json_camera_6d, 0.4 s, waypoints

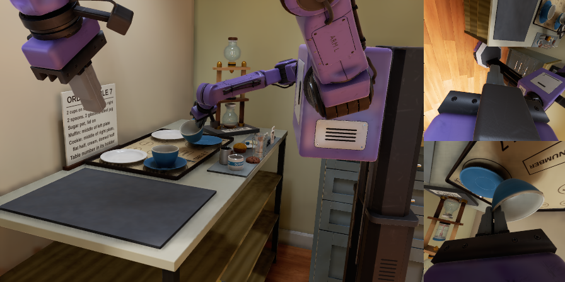R -49 -74 1575, -18 47 87, -81 43 -40, 8. L -175 -57 559, 13 68 72, 36 -71 61, 0. Base. Camera 464, 2 -96 -26
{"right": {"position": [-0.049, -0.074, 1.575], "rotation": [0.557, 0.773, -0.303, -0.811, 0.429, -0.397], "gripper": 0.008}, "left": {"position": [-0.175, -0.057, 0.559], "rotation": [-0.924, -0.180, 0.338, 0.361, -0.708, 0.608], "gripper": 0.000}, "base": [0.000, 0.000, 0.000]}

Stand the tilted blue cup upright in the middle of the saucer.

{"right": {"position": [-0.048, -0.092, 1.571], "rotation": [0.541, 0.776, -0.324, -0.821, 0.404, -0.403], "gripper": 0.000}, "left": {"position": [-0.174, -0.057, 0.558], "rotation": [-0.924, -0.181, 0.338, 0.361, -0.708, 0.607], "gripper": 0.000}, "base": [0.000, 0.000, 0.000]}
